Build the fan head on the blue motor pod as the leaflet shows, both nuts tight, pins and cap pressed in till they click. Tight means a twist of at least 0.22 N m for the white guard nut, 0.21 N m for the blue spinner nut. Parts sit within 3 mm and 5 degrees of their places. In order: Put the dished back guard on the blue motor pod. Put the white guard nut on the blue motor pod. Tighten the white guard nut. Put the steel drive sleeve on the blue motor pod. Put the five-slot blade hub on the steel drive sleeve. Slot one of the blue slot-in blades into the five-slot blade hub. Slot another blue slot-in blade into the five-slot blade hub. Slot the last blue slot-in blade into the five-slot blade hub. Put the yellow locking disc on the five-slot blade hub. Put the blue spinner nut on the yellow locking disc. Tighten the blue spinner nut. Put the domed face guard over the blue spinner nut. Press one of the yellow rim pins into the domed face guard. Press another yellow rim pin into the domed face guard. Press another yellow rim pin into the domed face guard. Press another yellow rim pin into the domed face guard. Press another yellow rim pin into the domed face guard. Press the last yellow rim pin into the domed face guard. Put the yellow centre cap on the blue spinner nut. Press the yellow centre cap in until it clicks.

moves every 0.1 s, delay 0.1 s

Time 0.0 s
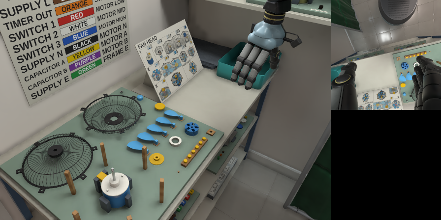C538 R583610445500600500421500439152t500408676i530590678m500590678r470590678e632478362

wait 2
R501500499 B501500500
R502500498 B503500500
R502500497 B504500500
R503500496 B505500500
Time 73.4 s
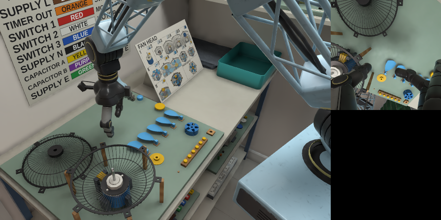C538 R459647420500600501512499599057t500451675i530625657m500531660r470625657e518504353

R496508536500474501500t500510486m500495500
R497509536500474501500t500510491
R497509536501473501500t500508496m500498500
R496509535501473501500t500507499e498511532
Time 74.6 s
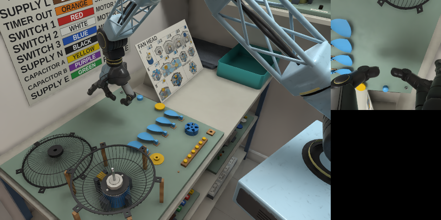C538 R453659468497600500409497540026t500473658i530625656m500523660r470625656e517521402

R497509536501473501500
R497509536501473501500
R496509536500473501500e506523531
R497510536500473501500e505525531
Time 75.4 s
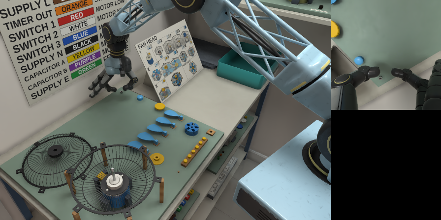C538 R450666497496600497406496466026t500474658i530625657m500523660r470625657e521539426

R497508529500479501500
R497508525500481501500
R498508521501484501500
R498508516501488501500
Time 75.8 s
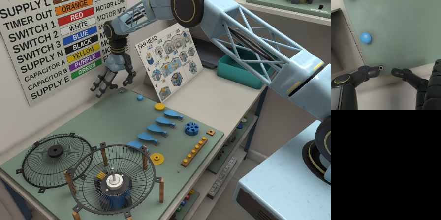C538 R449670509497600496423494437026t500474658i530624657m500523660r470625657e523553436

R499508511500492501500
R499508506500496501500
R500506503500498500500
hold
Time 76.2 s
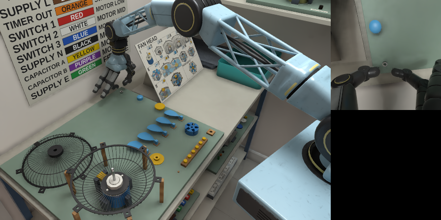C538 R448673515496600495432494427026t500474658i530624657m500523660r470625657e524561440

R500501500
hold
hold
R500505499
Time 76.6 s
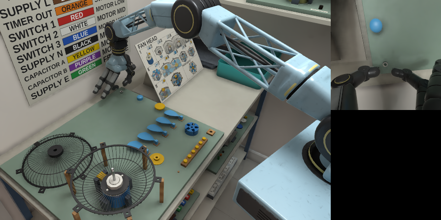C538 R448674515496600495433494426026t500474658i530624657m500523660r470625657e524562440

R501511499
R501515499
R500514500
R500511500
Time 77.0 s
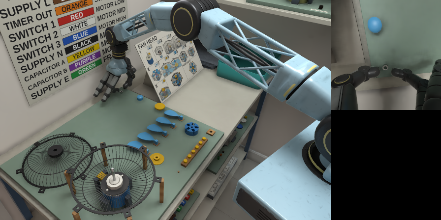C538 R448679515496600495432494427026t500474658i530624657m500523660r470625657e523564440

R500509500
R501506500
hold
hold
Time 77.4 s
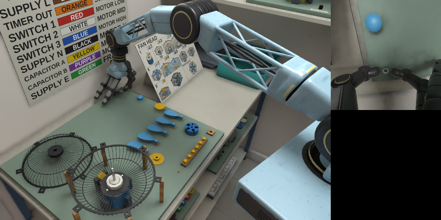C538 R448682515496600495432494427026t500474658i530624657m500523660r470625657e523567441

R500501499t500501500m500499500
Rt500505500m500495500
hold
R500502500m500495500
Rt500503500m500495500
Rm500495500
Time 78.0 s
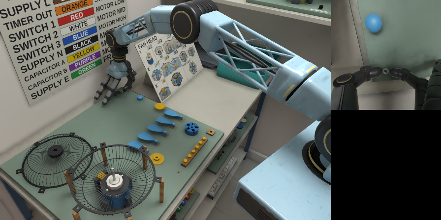C538 R448682515496600496432494427017t500478657i530624657m500519660r470625657e523566441

R499501499t500503500m500495500
R499501499t500504500m500495500
Rt500500499m500499499
Rt500502499i500498502m500496497r500498502
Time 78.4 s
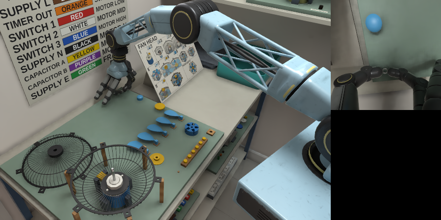C538 R448682515496600496432494427011t500480658i530624657m500514660r470625657e523566441

Ri500496503r500496503
R500500500t500503499i500495504m500495498r500495504
R500494499i500496503m500496499r500496503
R500487497500501500500i500494505r500494505
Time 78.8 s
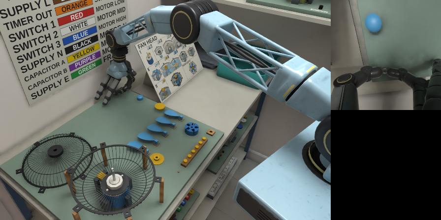C538 R448682515496600495432494427010t500480657i530620661m500513659r470620661e523566441

R501483487500504500500t500503499i500493505r500493505
R503484474500508500500t500504499m500496499
R504484459500513500500i500496503m500495498r500496503
R505484449500516500500t500505498i500495503m500493497r500494504e495446468
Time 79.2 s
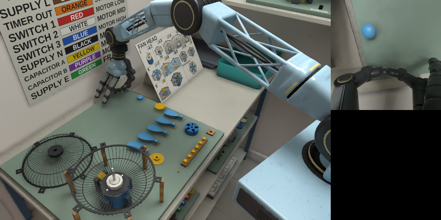C538 R449676509496600496428494431008t500481657i530613666m500512660r470613666e523556438

R506483442500518500500t500505498i500494504m500492496r500494504
R506482439500519499500t500506498i500494503m500491496r500495503
R507482437499519499500t500507497i500494504m500490495r500495503
R506482436499519499500i500494504r500495503
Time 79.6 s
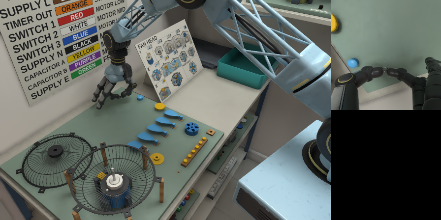C538 R451670485495600498413494452007t500481658i530607670m500512660r470607670e522533422

R507483437499519499500t500508496i500493503m500488494r500494503
R506482437499520499500
R506483437500520499500i500496502r500495502e499467450
R506483436500519499500i500497502r500495502e500470449
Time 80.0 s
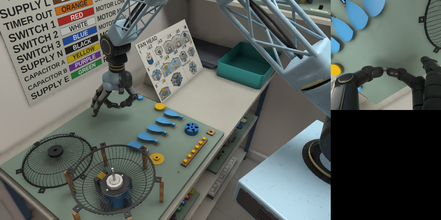C538 R455662458494600499402494480007t500482658i530598674m500512661r470601673e523515404

R506483436499519499500e503472450
R506482437499519500500e505475451
R506483437499519500500i500498500r500498501
R506483436499519499500
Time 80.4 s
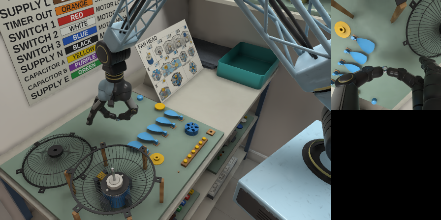C538 R458655431494600500401494509007t500482658i530596676m500512661r470596675e524503382

R506483438500519499500
R506484441500518499500
R506485443499518499500
R505485444499517499500
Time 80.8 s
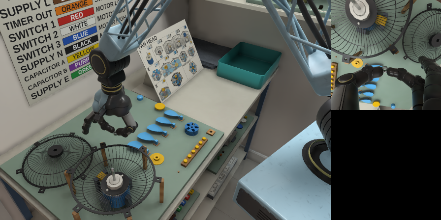C538 R461648405494600502407494536007t500482658i530594676m500512661r470595676e530494362

R505485445500516499500
R505485446500516499500
R505488450500516499500
R504494459499513499500
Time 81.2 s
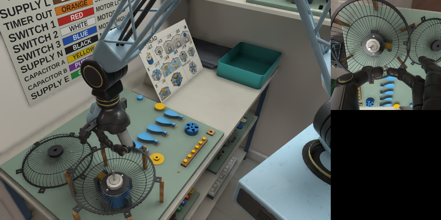C538 R463642381495600503419494559007t500482658i530594676m500512661r470595676e537488345

R503500470499509500500e504500479
R501508485e497503487
R501511494500501500500e493505496
R500507500
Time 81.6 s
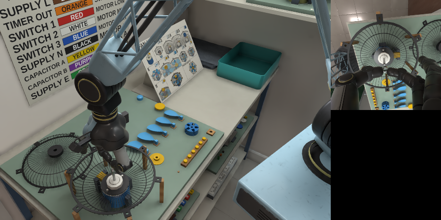C538 R465642368496600503428495570007t500482658i530594676m500512661r470595676e539488336

hold
hold
hold
R501504500
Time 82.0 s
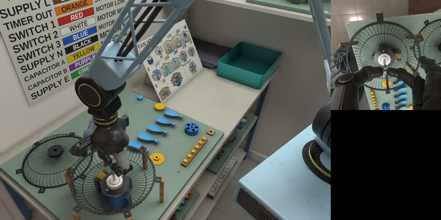C538 R465643368496600503428495570007t500482658i530594676m500512661r470595676e538488336

R501506500
R500507500
R500505500
hold
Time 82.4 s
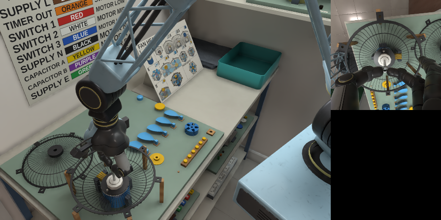C538 R465645368496600503428495570007t500482658i530594676m500512661r470595676e537489336

hold
R500500500
hold
R500501500
R501507500503500502500
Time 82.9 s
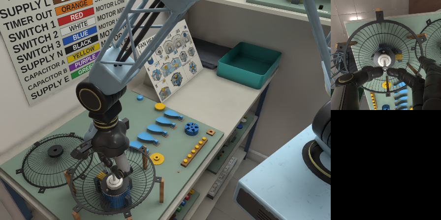C538 R465646368496600503428495570007t500482658i530594676m500512661r470595676e536489336

R502515499505500505500
R501519498506500507500
R502520499507500507500
R502520499507500507500
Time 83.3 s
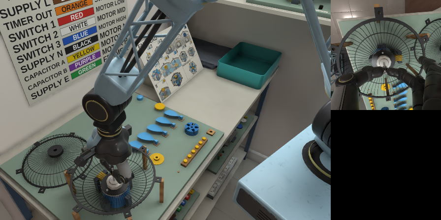C538 R465651368490599508429487569007t500482658i530594676m500512661r470595676e535491333

R502518498506500506500
R501510499504500504500
R501504499
hold
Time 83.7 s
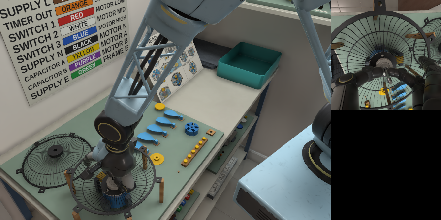C538 R465658367482597516431476568007t500482658i530594676m500513661r470595676e533494328

hold
Rt500504498m500493496
R501500500t500500501m500499500
Rt500499500m500501500
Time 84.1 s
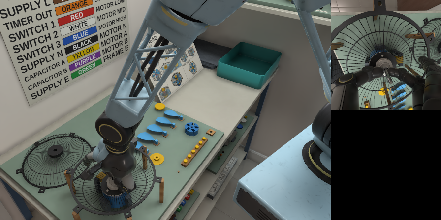C538 R465658367482597516431476568007t500483658i530594676m500513661r470595676e533494328

R500499500t500498500
R500492500t500498500
R500484500t500498500i500502499m500501499r500502499
R501479500t500495500i500506498m500505499r500505497
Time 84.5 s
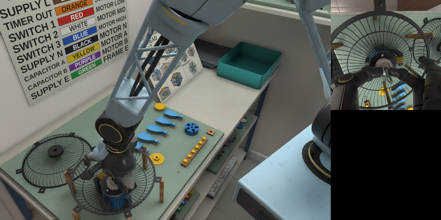C538 R465657367482597517431476568010t500481658i530594676m500515662r470595676e534493327

R501477501t500492500i500517491m500510498r500517491
R504474505t500489501i500520489m500512499r500520488
R509473511500499499500t500489500i500519488m500511500r500516490
R520480524499498499500t500488502i500513490m500510500r500512491
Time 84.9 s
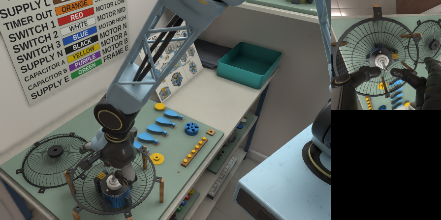C538 R466647368482597517431475568026t500474658i530610668m500523660r470610668e541488327

R530491536498497498500t500488506i500508493m500510503r500509493e516486530
R536503543498496498500t500488511i500504496m500510508r500507495e508492530
R538510545498495498500t500490514m500510512r500504497e500497526
R537514545499495498500t500493511m500506510e494501525
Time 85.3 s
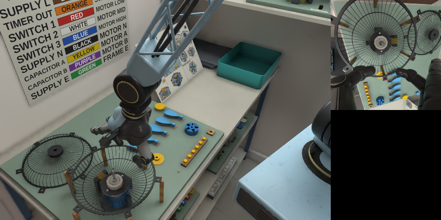C538 R479643384483598513426479564057t500458666i530620661m500538666r470624658e548482340

R537515544499496497500t500497505m500504507e492503525
R537516543499496497500t500498501m500502503e490505526
R537516543498495498500t500500499e488507526
R537516544498495498500t500502498e486509525
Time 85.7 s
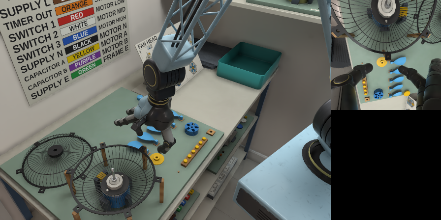C538 R493649400485598511422482560069t500453674i530620661m500544675r470625657e545483349

R538516545499495497500e482512524
R538516544499495497500t500501499e478515522
R535515542499496498500e476517520
R534515540499496498500e482516527
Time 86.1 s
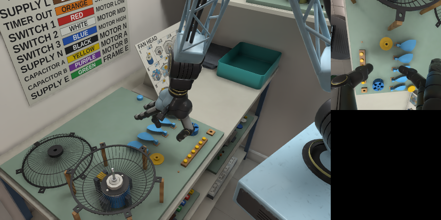C538 R508656419487599507417486555067t500454673i530620661m500545675r470625657e538488360

R534514541499496498500e489514536
R535515541499496498500
R532515536499496498500
R526514530500497498500
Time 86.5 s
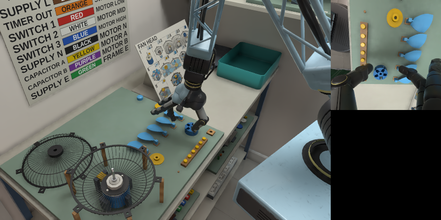C538 R522662437489599504414489550068t500454673i530620661m500545675r470625657e532494375

R517513520500498498500
R510512511e494510515
R504508505
hold
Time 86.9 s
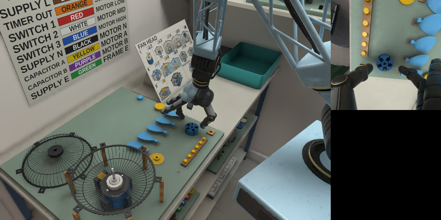C538 R530668446492600503412491547068t500454673i530620661m500545675r470625657e530499386

hold
hold
R499506499
R499512499
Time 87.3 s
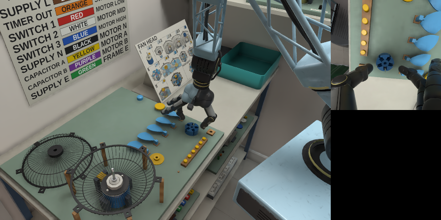C538 R530669447492600504412491547068t500454673i530620661m500545675r470625657e530500388

R499516500
R499516500500499501500
R500514500e497508513
R501511500
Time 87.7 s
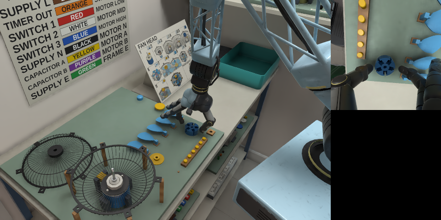C538 R530676447491600504412490546068t500454673i530620661m500545675r470625657e528504393

R499507499
hold
hold
R500503500t500502497m500498497
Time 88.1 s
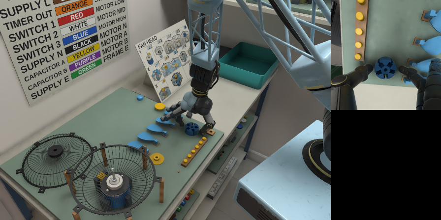C538 R530678447491600504412491546068t500454673i530620661m500545675r470625657e527505394

R500505500t500505492m500495492
R499505500
R498504501t500506493m500496493
Rm500495493
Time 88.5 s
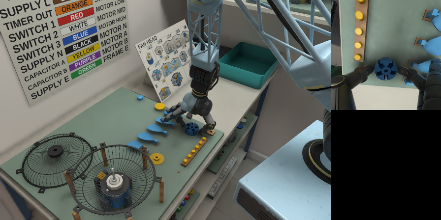C538 R530679447491600504412491546059t500457667i530620661m500540668r470625657e527506395

Rt500501499m500497496
Rt500503505i500503497m500492500r500498501
Rt500510503i500500499m500483498r500495504
Rt500516500i500496503m500476495r500493506
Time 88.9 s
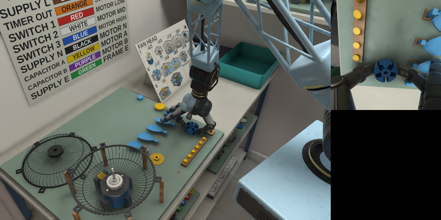C538 R530679447491600504412490546055t500459664i530619662m500537664r470624658e527506396

R500499500t500517497i500495504m500478493r500492506
R500495500t500518492i500496503m500478489r500492506
R498489498500502500500i500497502r500492506
R492483490500506500500i500497502r500492505
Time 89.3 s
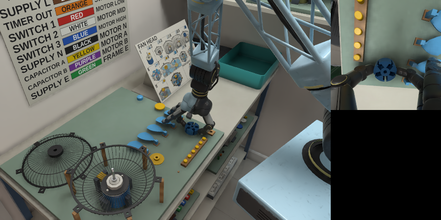C538 R530678447491600504412490546051t500460668i530611668m500535665r470615665e527505395

R484480481500509500500m500478491r500492505
R479480475500512500500r500492505
R476482472500514500500m500478492r500492505e501486461
R476483471500515500500r500492504e508484467
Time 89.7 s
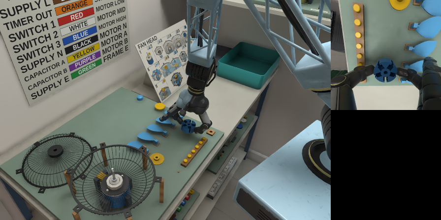C538 R524670440491600505418490557051t500461666i530606671m500535663r470605671e528500382

R475482471500515500500e511484470
R475482471500515500500e510485469
R475482470500515500500i500502499r500497501e509488468
R475482470500515500500e509489468
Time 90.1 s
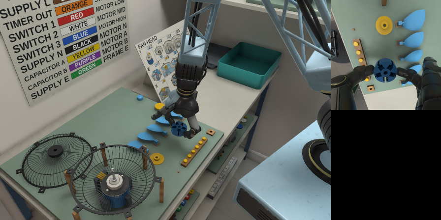C538 R514663427493600506433490574051t500461665i530606671m500535663r470597675e532493368

R475482471499515500500e509491469
R474482471499515500500e509492471
R474482471500515500500e510492473
R475482470500515500500t500517493m500479493e510492475
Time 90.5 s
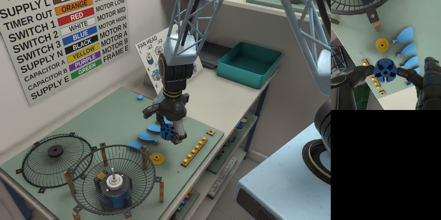C538 R504655414494600507451491587051t500461665i530608670m500535663r470595676e536489355

R475482469499516500500e511494477
R473481469499516500500e512494480
R473481469500516500500e512494484
R473481468500517500500e509495483
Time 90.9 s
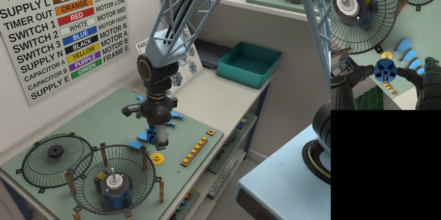C538 R493647401496600507472492596051t500461665i530608670m500535663r470595676e541486345

R472480467499517500500e506499476
R470479464499518500500e503502469
R466478461500520500500e500505466
R465482460500521500500e497508466
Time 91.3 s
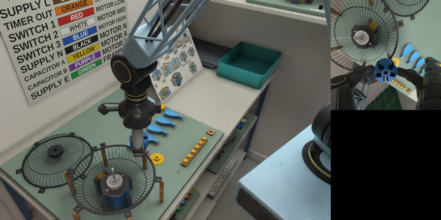C538 R481639387499600508498492600051t500461665i530608670m500535663r470595676e545485334

R467490462500520500500
R473502469500516500500
R481514478499511500500
R489521488499506500500
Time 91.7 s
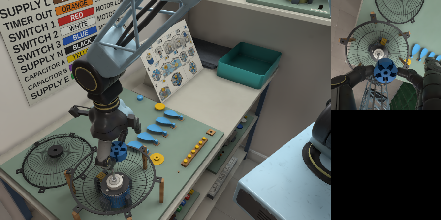C538 R468634371502600508526492596051t500461665i530608670m500535663r470595676e542489321

R496521496
R500515499t500517493m500479494
R501506500500500501500
hold
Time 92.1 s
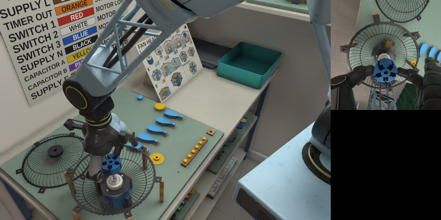C538 R465642367503600507531492595051t500461665i530608670m500536663r470595676e535495318

hold
R501503501
R501505501499500501500
R500505501
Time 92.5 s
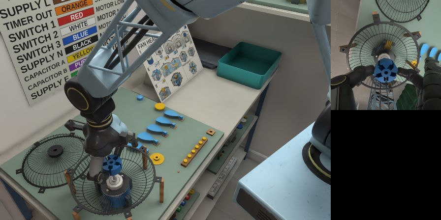C538 R465643367502600507532492595051t500462664i530608670m500536664r470595676e535495318

R500503501
R501502500
hold
hold
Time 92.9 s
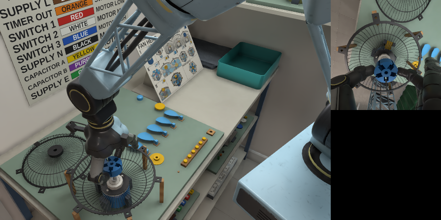C538 R465645367501600507532493595051t500462664i530608670m500537664r470595676e535495319

hold
R500507500
R500514500
R500518500
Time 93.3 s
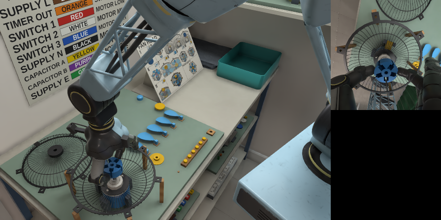C538 R465647367501600507532493595051t500462664i530608670m500536664r470595676e534495319

R500517500
R501516501
R500514500
R500508500
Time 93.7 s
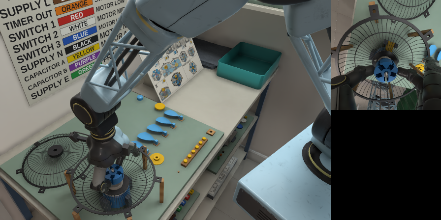C538 R465654367501600507532493595051t500462664i530608670m500536664r470595676e529499320

hold
R501502501
hold
Rt500512496m500483496
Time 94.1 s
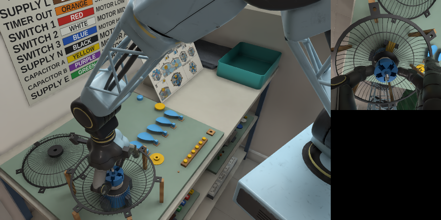C538 R465655367501600508532492595051t500462664i530608670m500537664r470595676e528500319

Rt500504499m500494499
R500500501t500500501m500500501
Rt500500501m500500501
Rt500500502m500500502
